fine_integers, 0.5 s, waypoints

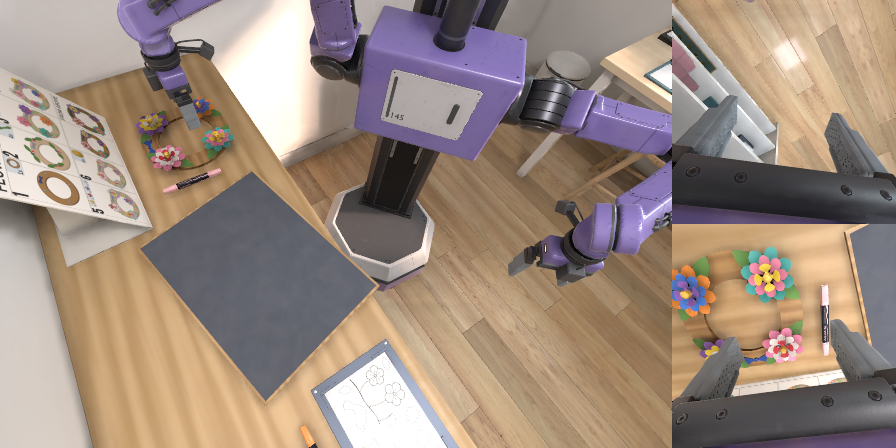R 298 -539 162, 0 0 -100, 65 76 1, 94. L 402 328 89, 0 0 -100, -11 99 1, 94. Base. Camera 782 -47 739, -47 -10 -88, -30 95 6
29765,-53861,16249,10862,29464,76,9380,40207,32772,8929,1684,-31330,-80,9400,0,0,0

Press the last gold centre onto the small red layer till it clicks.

done
